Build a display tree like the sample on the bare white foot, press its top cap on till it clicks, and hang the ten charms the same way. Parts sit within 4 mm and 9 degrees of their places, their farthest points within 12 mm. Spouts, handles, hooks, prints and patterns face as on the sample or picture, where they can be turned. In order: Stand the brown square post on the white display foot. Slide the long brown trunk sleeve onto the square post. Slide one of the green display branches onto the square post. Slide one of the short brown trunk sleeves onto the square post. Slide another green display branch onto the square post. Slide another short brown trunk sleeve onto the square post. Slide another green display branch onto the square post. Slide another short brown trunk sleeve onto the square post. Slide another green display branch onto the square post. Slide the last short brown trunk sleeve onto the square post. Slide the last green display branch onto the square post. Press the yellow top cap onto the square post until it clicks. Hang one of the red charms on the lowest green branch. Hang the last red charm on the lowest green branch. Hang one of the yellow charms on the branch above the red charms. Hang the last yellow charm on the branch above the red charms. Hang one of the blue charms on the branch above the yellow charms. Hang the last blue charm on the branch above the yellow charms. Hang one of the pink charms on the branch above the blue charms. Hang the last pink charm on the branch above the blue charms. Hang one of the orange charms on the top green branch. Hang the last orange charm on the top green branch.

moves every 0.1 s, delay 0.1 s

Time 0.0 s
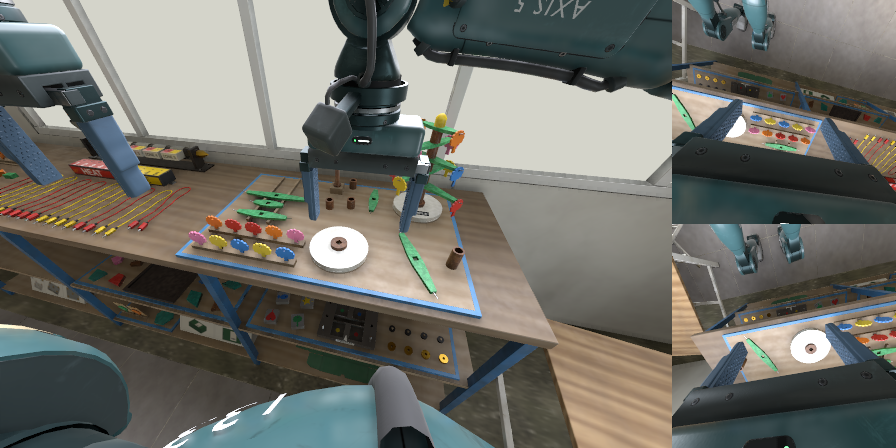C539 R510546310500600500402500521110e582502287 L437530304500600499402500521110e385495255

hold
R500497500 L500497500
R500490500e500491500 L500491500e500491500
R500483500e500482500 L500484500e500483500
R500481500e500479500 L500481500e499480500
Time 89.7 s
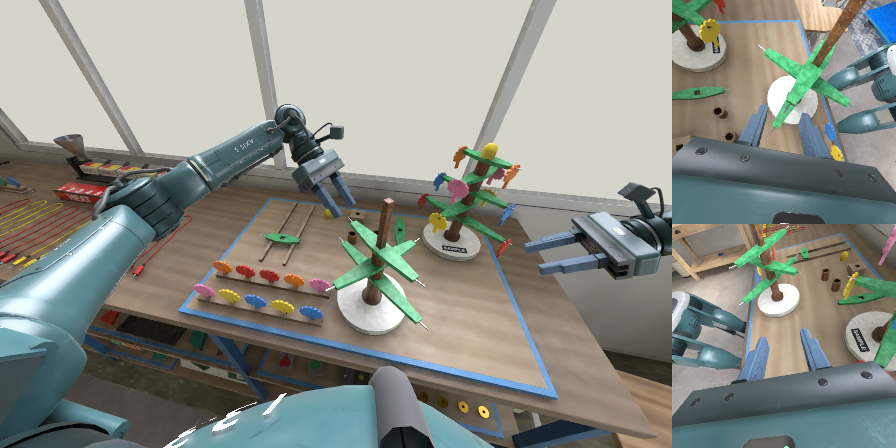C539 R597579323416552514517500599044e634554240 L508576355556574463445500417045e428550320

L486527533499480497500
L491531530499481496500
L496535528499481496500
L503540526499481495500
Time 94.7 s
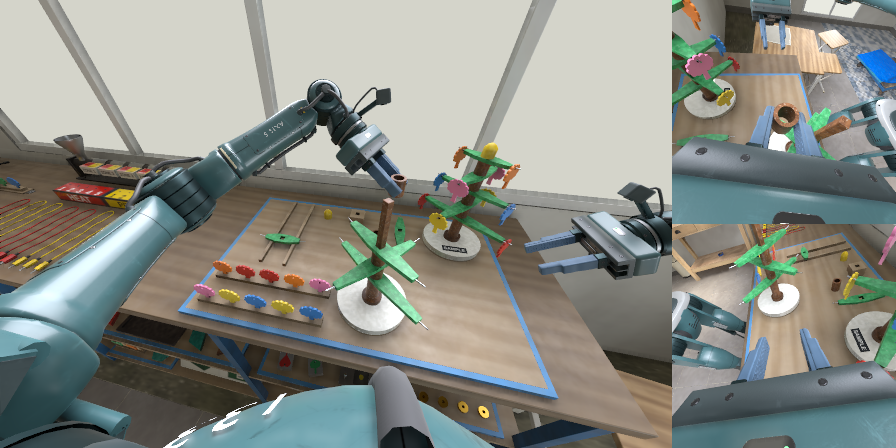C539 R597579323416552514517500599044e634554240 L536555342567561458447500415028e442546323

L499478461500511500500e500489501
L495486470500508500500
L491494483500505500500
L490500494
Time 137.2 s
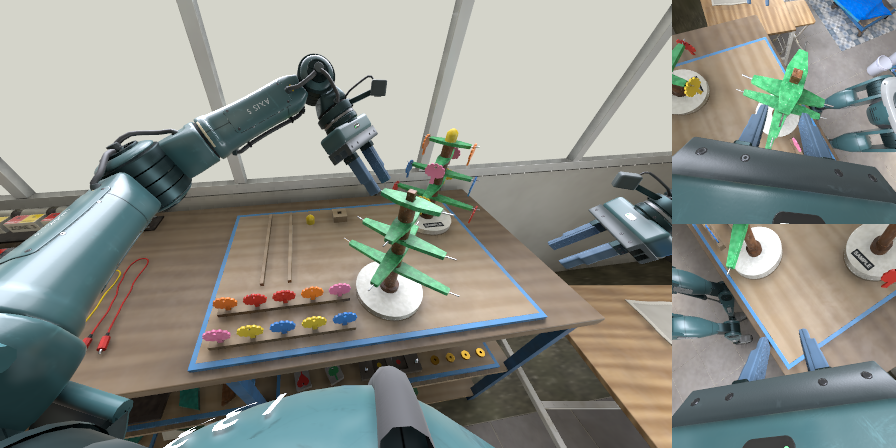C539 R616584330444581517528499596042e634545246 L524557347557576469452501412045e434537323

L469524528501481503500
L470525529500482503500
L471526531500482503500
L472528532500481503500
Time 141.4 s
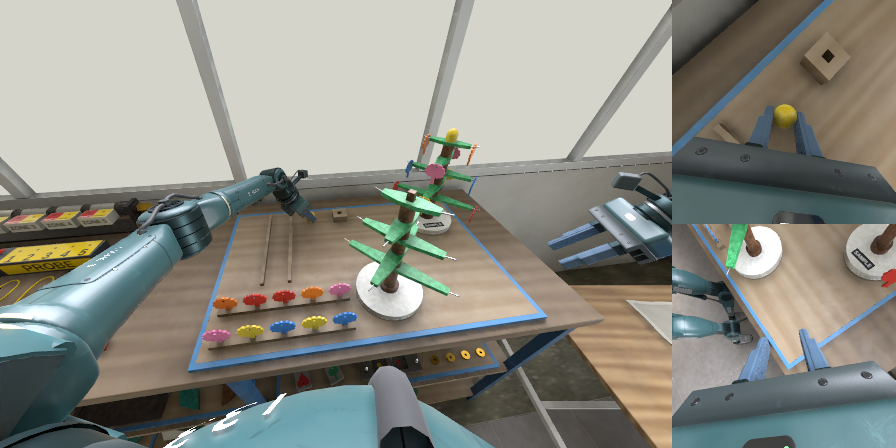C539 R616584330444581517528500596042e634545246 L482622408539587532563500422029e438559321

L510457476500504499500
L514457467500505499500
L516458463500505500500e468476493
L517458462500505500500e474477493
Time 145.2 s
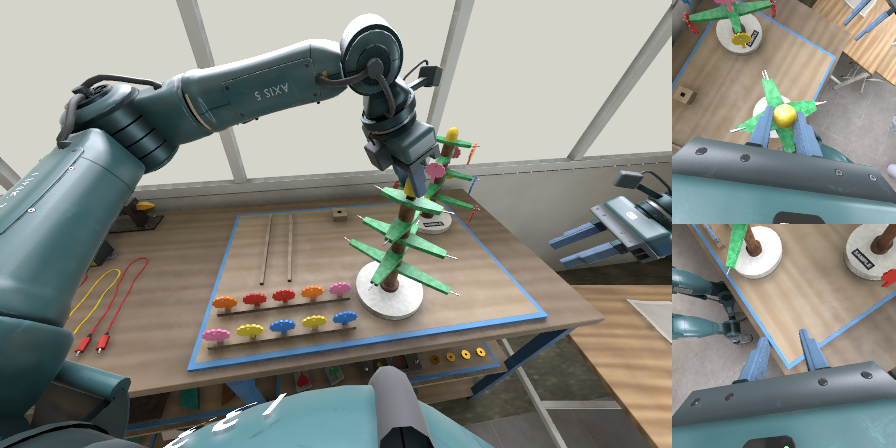C539 R616583330444581517528499596042e634545246 L538551337546587519539500408029e440520321

L500512500
L500512501
L500512500
L500516500
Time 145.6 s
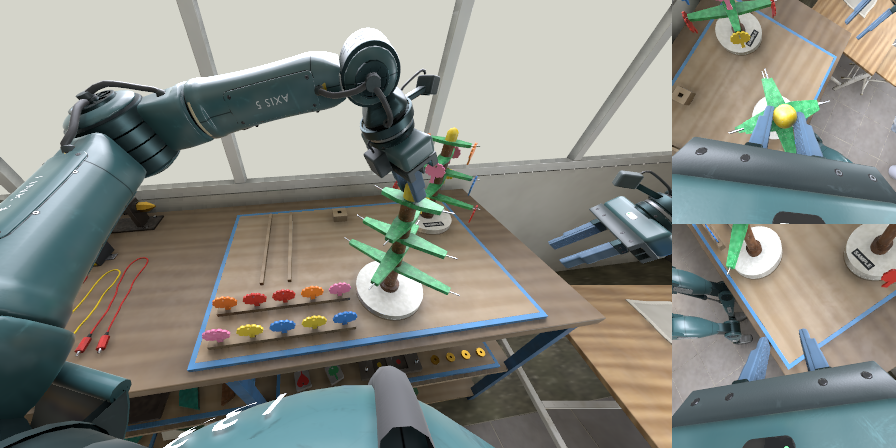C539 R616583330444581517528499596042e634545246 L538554337547586520539500408029e439522322

hold
L499516501
hold
hold
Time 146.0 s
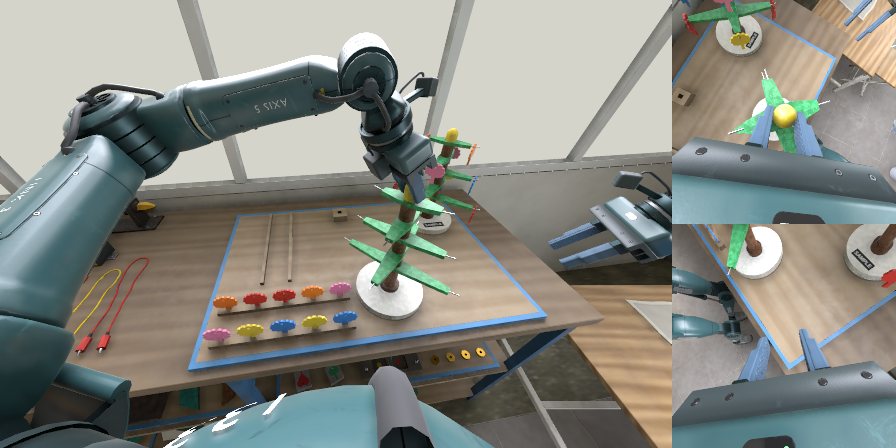C539 R616583330444581517528499596042e634545247 L538554337548585521539501408029e439522322

L500516501
L500513501
L500509501
L500504501
L500500501
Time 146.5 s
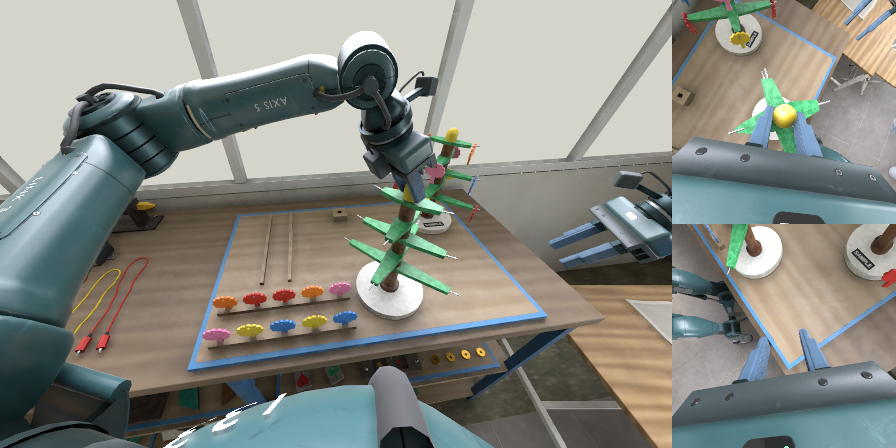C539 R616583330444581517528499596042e634545246 L538554337547586520539500408029e439522322

L500498500
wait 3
L499499500
L499500500
L499500500500500500513
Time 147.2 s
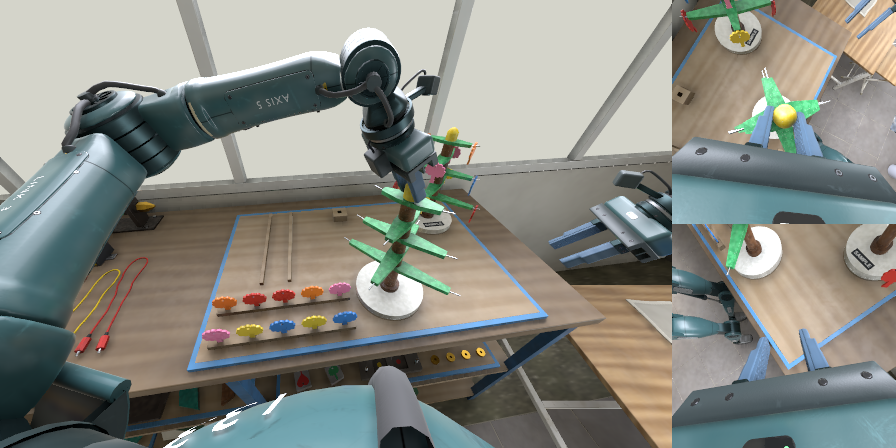C539 R616583330444581517528500596042e634545246 L538554337546586519539500408029e439522322

hold
L500501500500500501500
hold
L500500499
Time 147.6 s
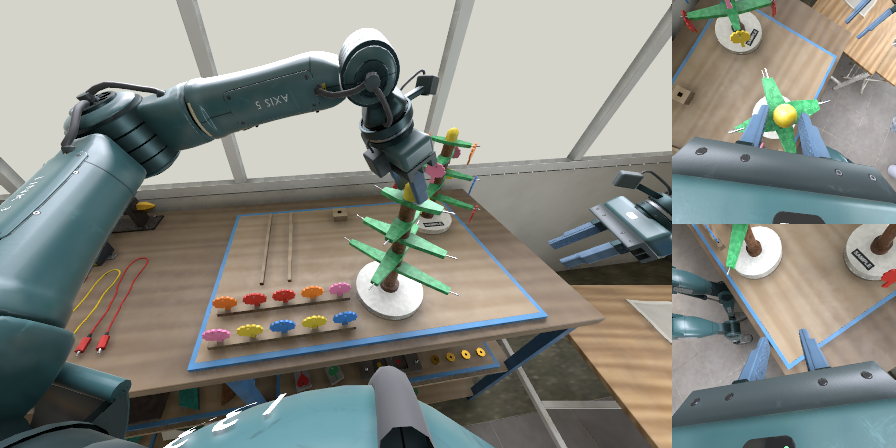C539 R616583330444581517528499596042e634545246 L538554337546586519539500408042e439522322

L497495498
L494488497
L490481496
L487477495
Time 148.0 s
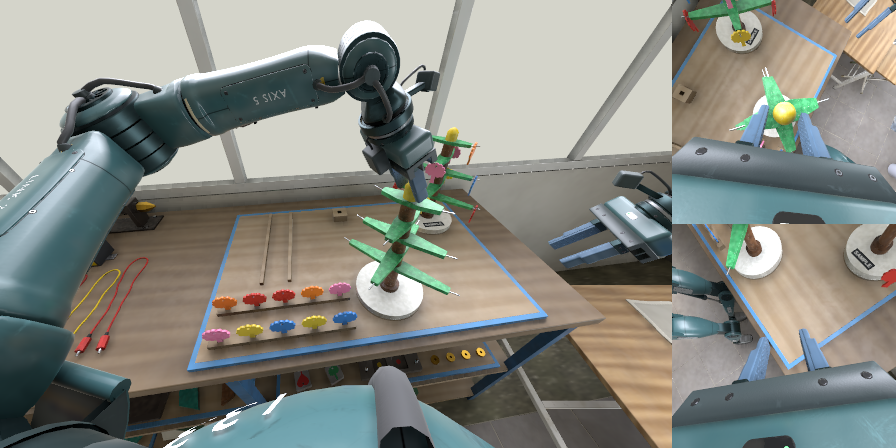C539 R616583330444581517528500596042e634545246 L537551336546587519539500408042e439521321

L488480495
L492486496
L496493498
hold
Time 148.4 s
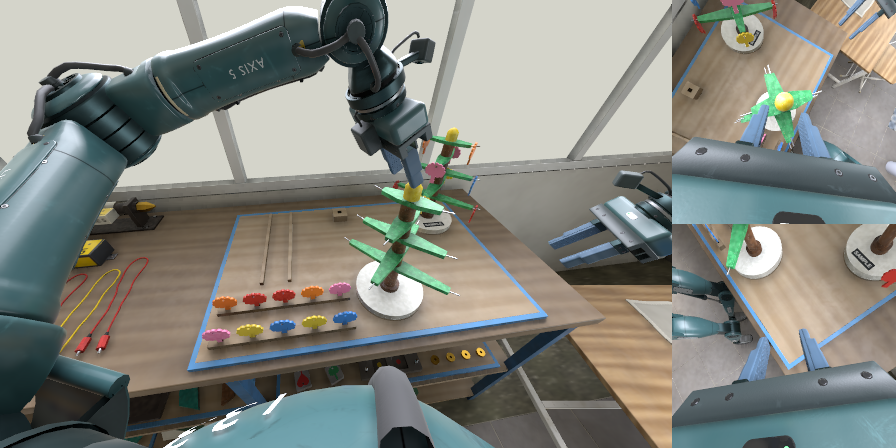C539 R616583330444581517528499596042e634545246 L533544334546587519539500408042e435517320

hold
hold
R500498500 L501498500e499496499
R500493500e500492501 L501493500e499490499
R500484500e500484501 L500484500e499483500
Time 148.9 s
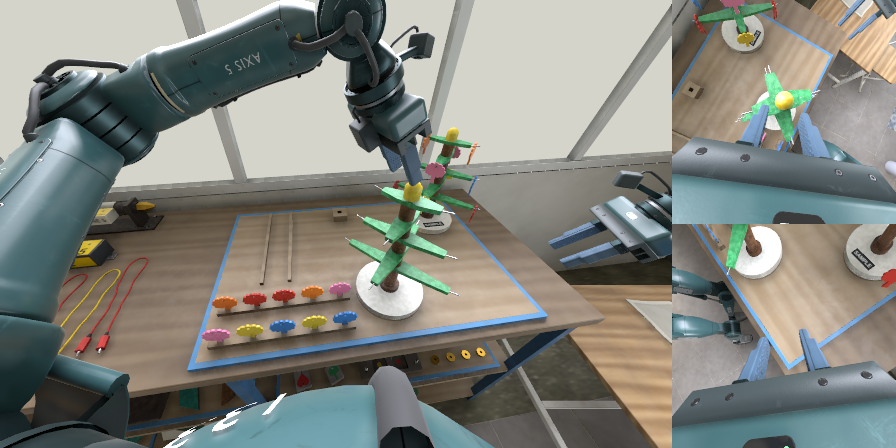C539 R616583330444581517528500596042e634545246 L532543334546587519539500408042e435517320

R500477500e500478501 L500477500e500478500
R500472500e500476501 L500472500e500475499
R500475500e500478501 L500475500e500477499
R500479500e500480501 L500479500e500480500
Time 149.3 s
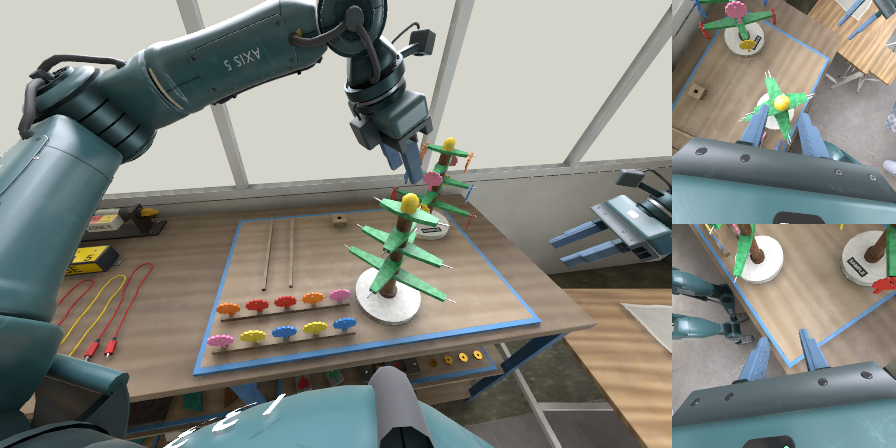C539 R616582330444581517528499596042e634545246 L532542334546587519539500408042e435516319

R499482500e500480500 L500481500e499481501
R500479500e500478500 L500479500e499479500
R500479500e500478500 L500479500e499479500
R500483500e500480500 L500483500e499481500
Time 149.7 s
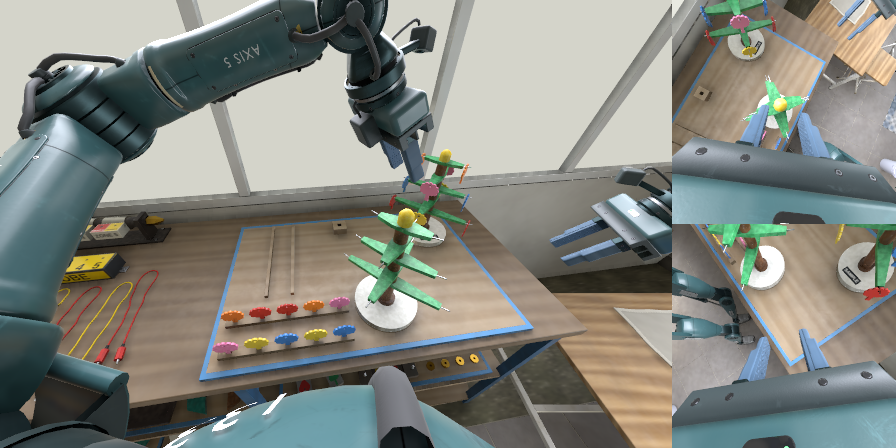C539 R616582330444581517528500596042e634545246 L532541334546587519539500408042e435516319

R500491500e500486500 L500491501e498487501
hold
L500500500
hold
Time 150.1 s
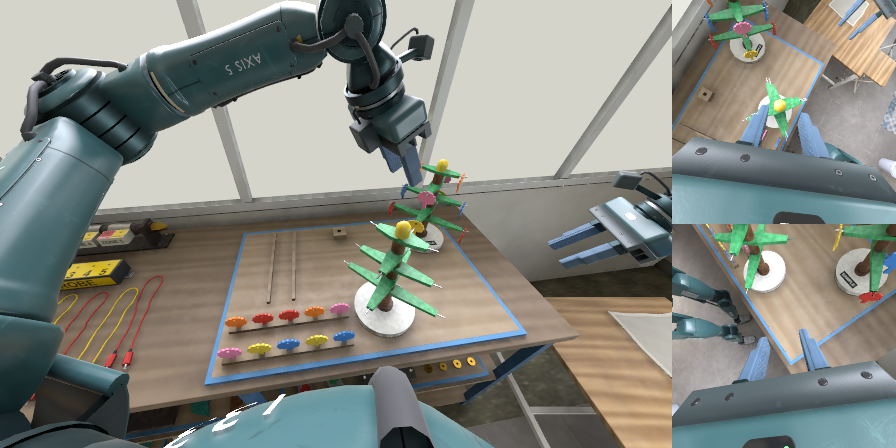C539 R616584330444581517528500596042e634545246 L532543335546587519539500408042e435517320

hold
L495504499500501500500
L489511499500503500500
L481521499500505499500
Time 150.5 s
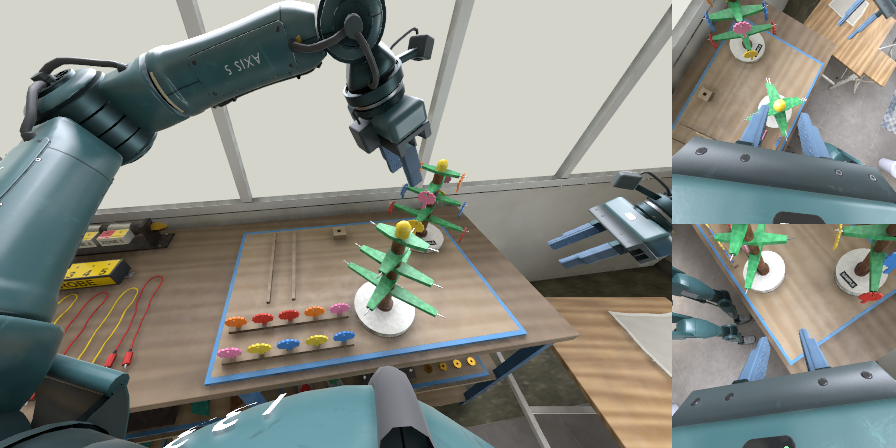C539 R616584330444581517528500596042e634545246 L532544334546587519538500408042e434517320

L474528499500506499500
L469534499501506500500
L467538498501507500495
L466541497500507500500
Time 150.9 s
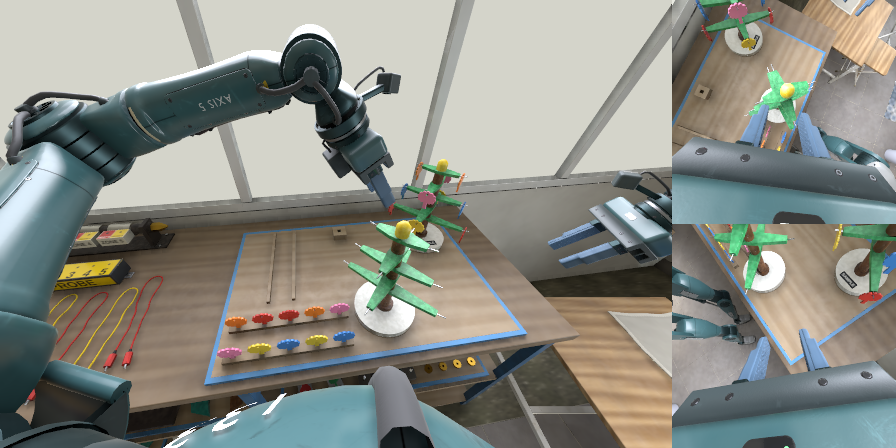C539 R616584330444581517528499596042e634545246 L522554334548586516531500405042e423525318

L466543498500507500494
L468543498500506500500
L469544498500505500495
L469544497500504500500e470517479
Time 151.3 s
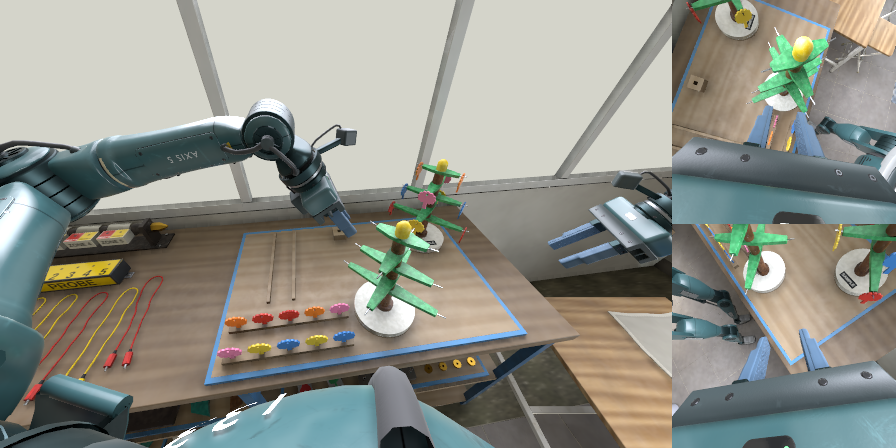C539 R616584330444581517528499596042e634545246 L508572332550586511521500402032e408536313

L469544497500504500496
L470544496500503500500
L470545496500503500495
L470545495
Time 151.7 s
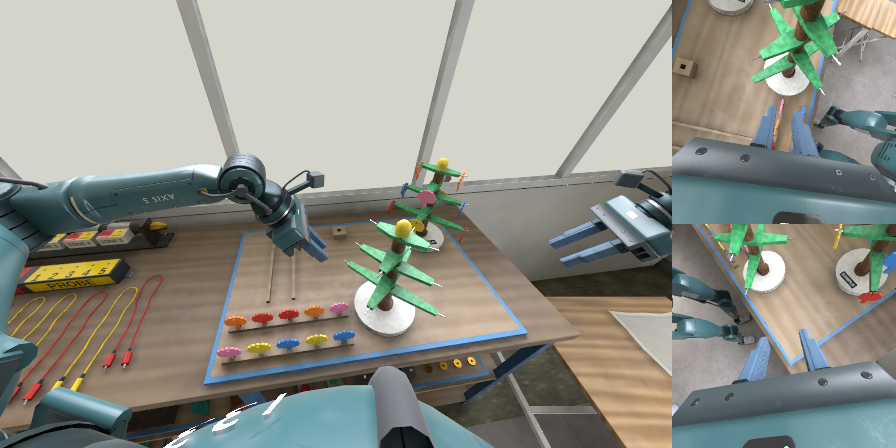C539 R616583330444581517528500596042e634545246 L495589331551586508516500401023e396543303

L470545496500501500500
L469545495500501501500
L469544495500501501500
L469544495500501501500
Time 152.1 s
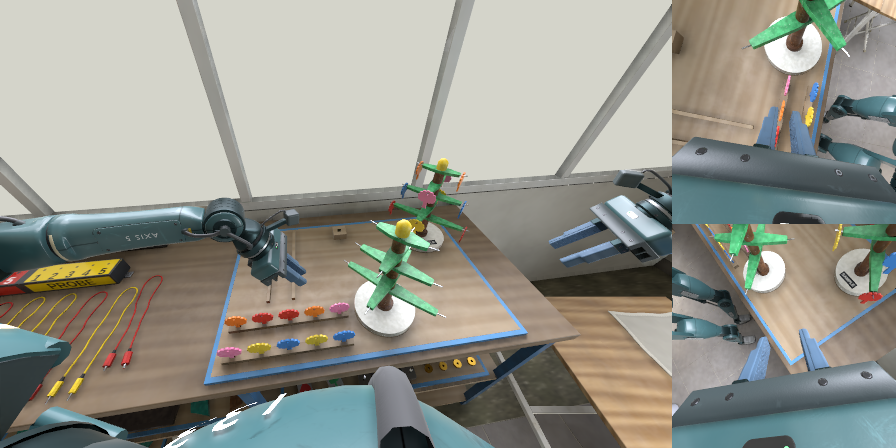C539 R616583330444581517528499596042e634545246 L483608328551586507514500401018e387548294

L469543495e490502484
L472540496500500501500
L477535497500500501500
L487527498
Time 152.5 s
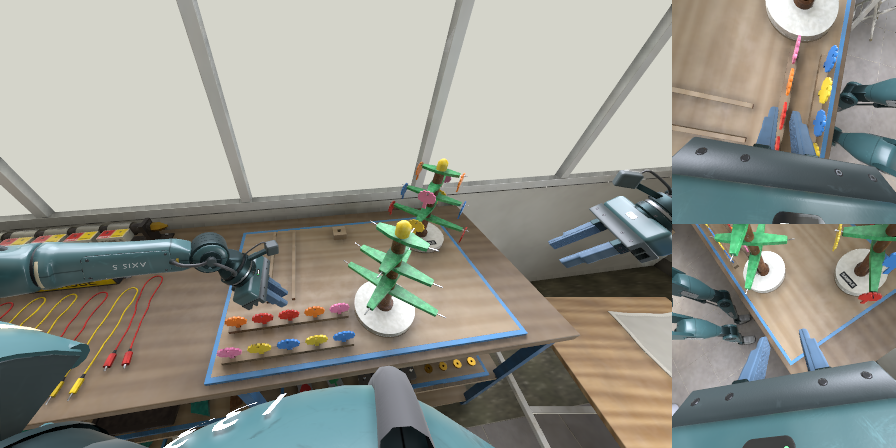C539 R616583330444581517528499596042e634545246 L471626326551586507513500401018e383550287

L494518499
L499509500
hold
hold
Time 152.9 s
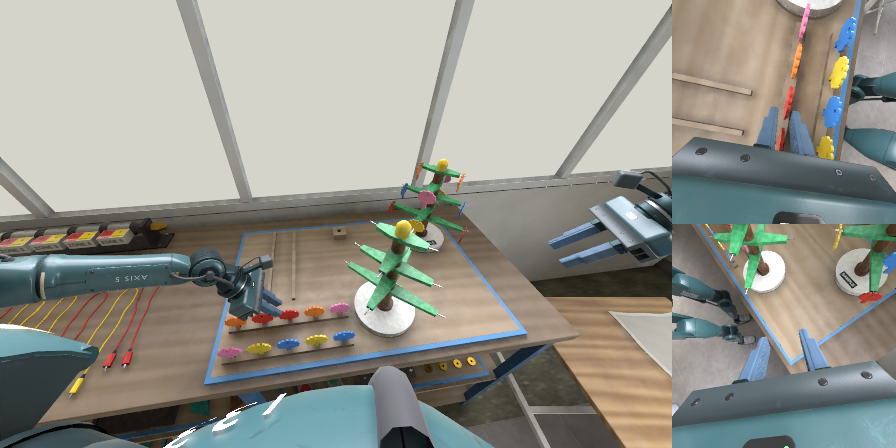C539 R616583330444581517528500596042e634545246 L467634326550586506512500401018e383552286

hold
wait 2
L501504498
L501508496
L501513496499500500500
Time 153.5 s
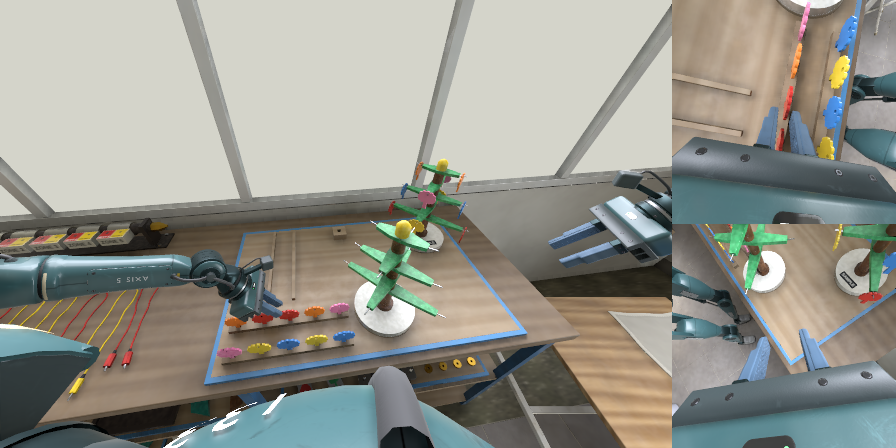C539 R616583330444581517528499596042e634545246 L467635325550586506512500401018e383553286

L500515498
L500514499
L500509499
L500505499
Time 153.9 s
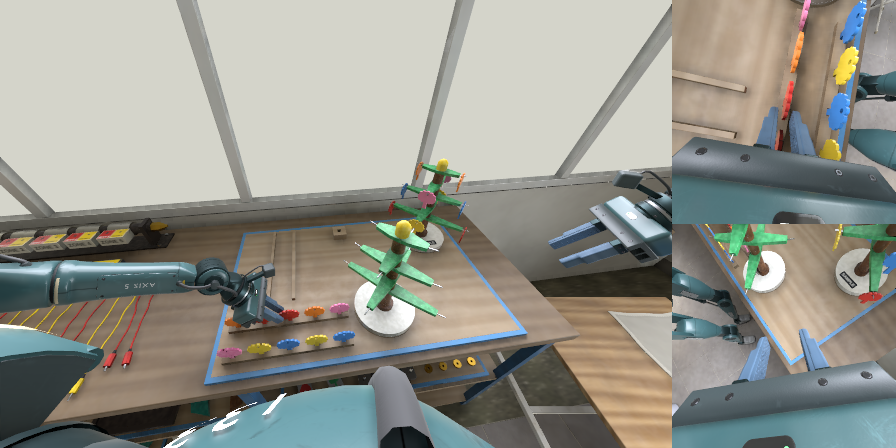C539 R616583330444581517528499596042e634545246 L467641324550586506513499401018e384555287

hold
hold
L500499500500500500482
hold
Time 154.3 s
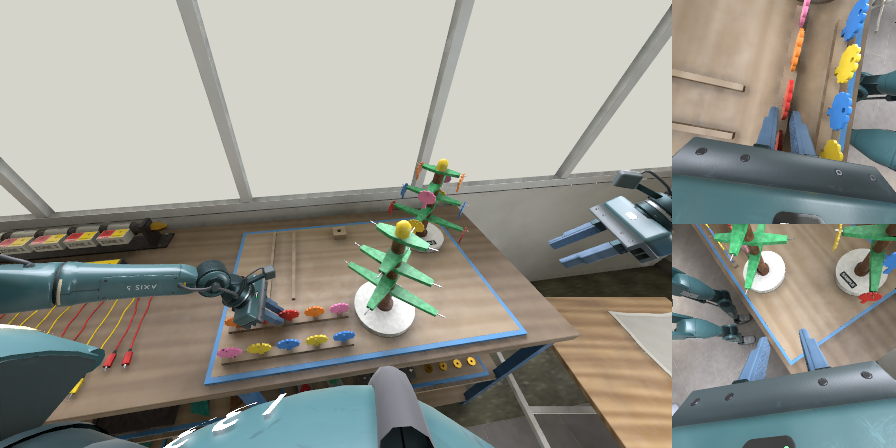C539 R616583330444581517528499596042e634545246 L467642324550586506512499401018e385555288

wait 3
L500500500
hold
hold
L500493500
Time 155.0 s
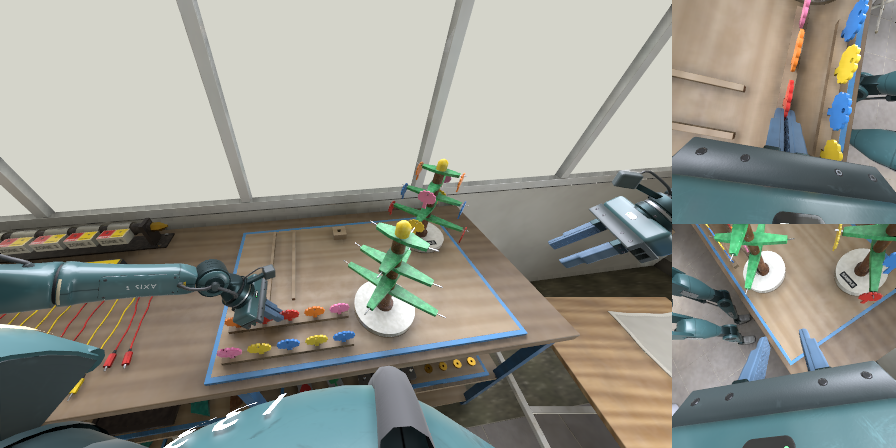C539 R616583330444581517528499596042e634545246 L467641324550586506513499401004e385555288

L501484501
L503475503500498500500
L507472506500496500500
L512477512501492500500
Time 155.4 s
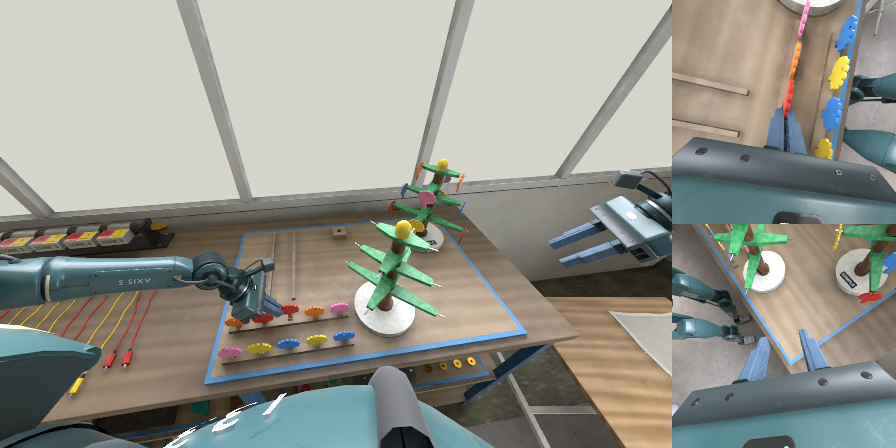C539 R616583330444581517528499596042e634545246 L468634325550586507514499401004e383553287

L516486517501489500500
L521492522500485499500
L525494525500483499500
L527495527501481499500
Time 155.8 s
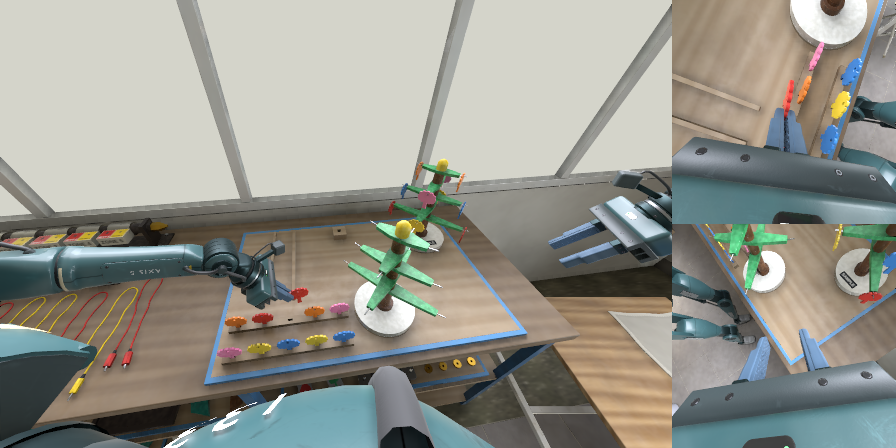C539 R616583330444581517528499596042e634545246 L475629332548586515531499405004e386554290

L528495528501480499500e523509524
L528495528500480499500
L528495529500480500500
L528497528500480500500
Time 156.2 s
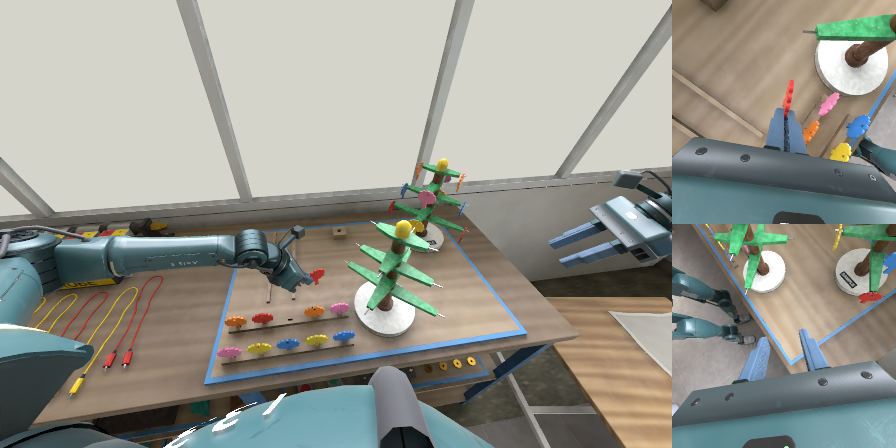C539 R616583330444581517528499596042e634545246 L487627344543586528556500417004e395558300

L528498527500480500500
L525499523499482500500
L522500517499486500500
L519501508500491500500
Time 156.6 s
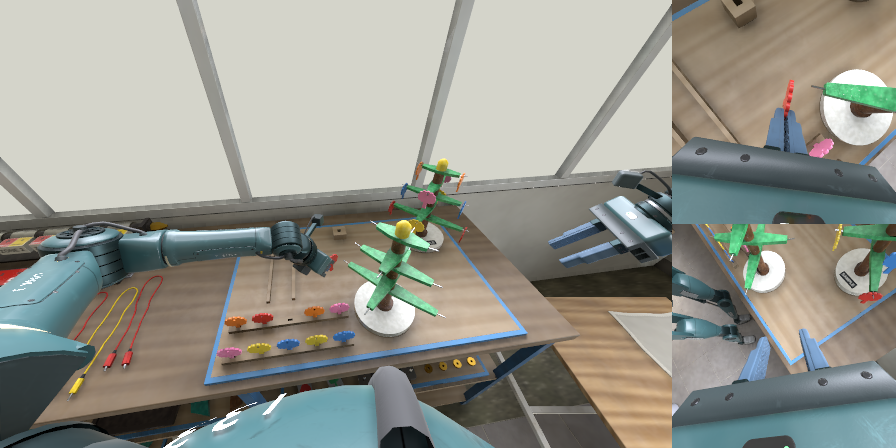C539 R616583330444581517528499596042e634545246 L498626355533586538575500434004e409563308

L515502500500495500500
L509501498
hold
hold
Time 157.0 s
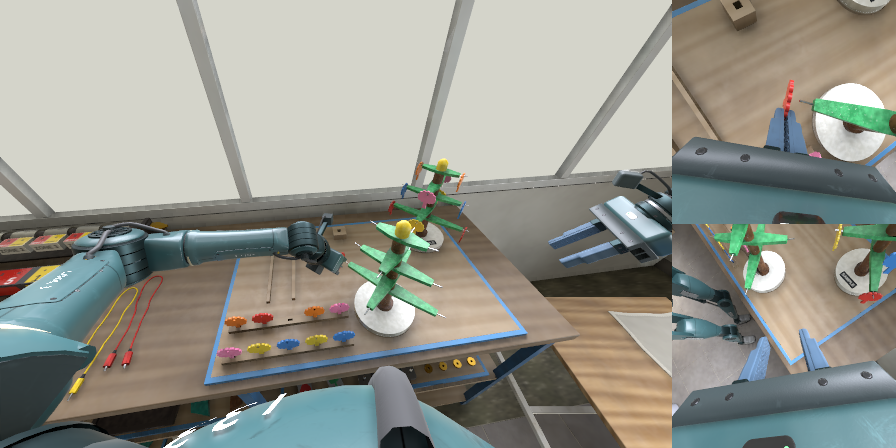C539 R616583330444581517528499596042e634545246 L503627355531586540580500439004e416566311

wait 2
L504501497500501501500
L509503495500502502500
L511503493
L509502493
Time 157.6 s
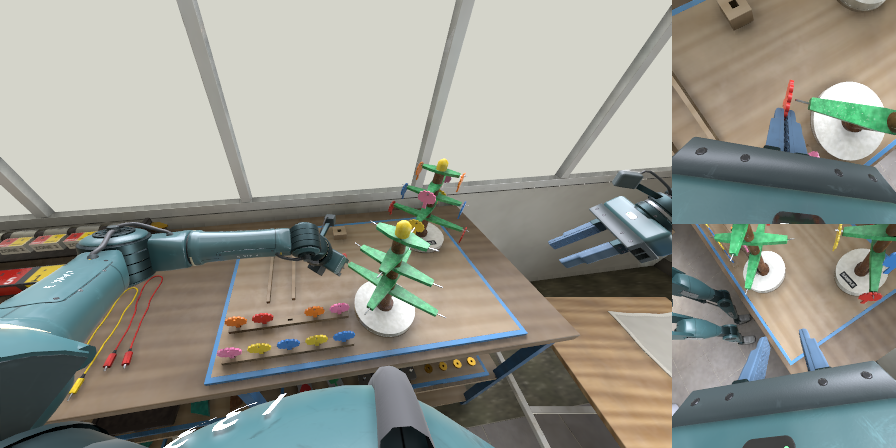C539 R616583330444581517528499596042e634545246 L505627354530587540579501438004e417566312

L509503493
L508503494
L505502496
L502501498
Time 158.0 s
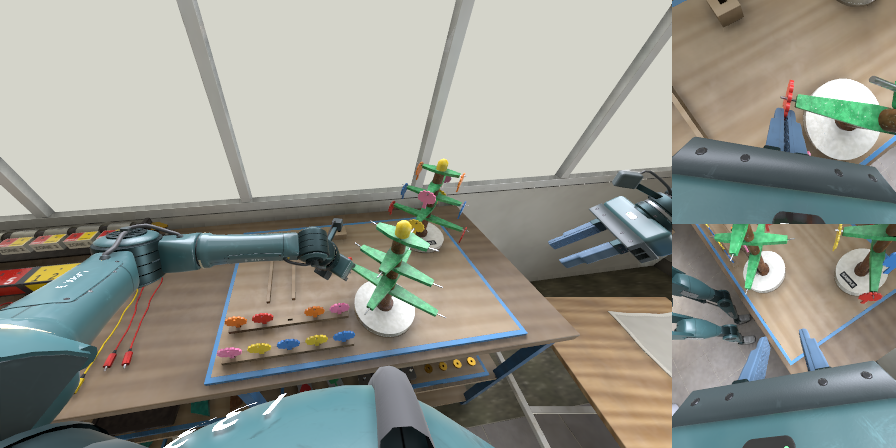C539 R616583330444581517528499596042e634545246 L509628352530587539578501438004e420568313

hold
hold
L500500500500500500513
hold
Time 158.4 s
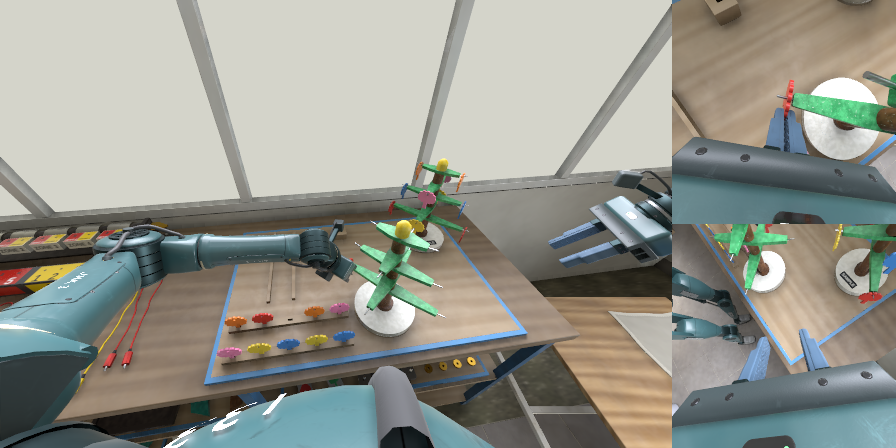C539 R616583330444581517528499596042e634545246 L509628351530587539578501438004e420568313

hold
hold
L499499499
L497493497
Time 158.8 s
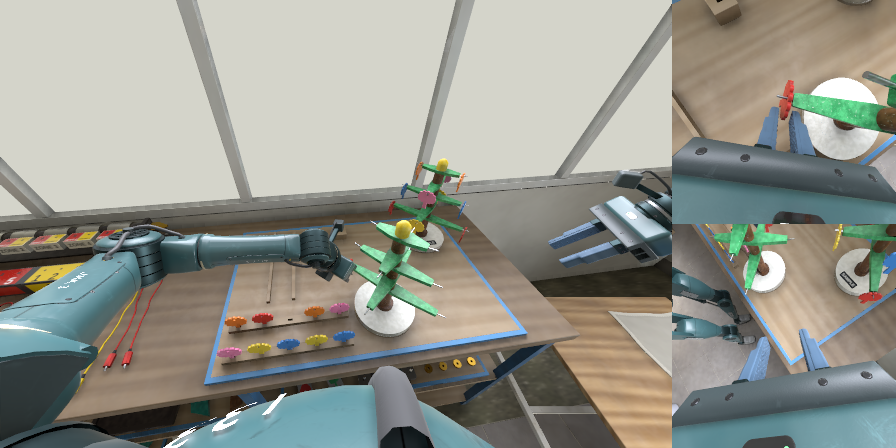C539 R616583330444581517528499596042e634545246 L509628351530587539578501438017e420568313

L494486494500501500500
L487481489499503501500
L479480487498505502500e477481496
L474486488496509503500
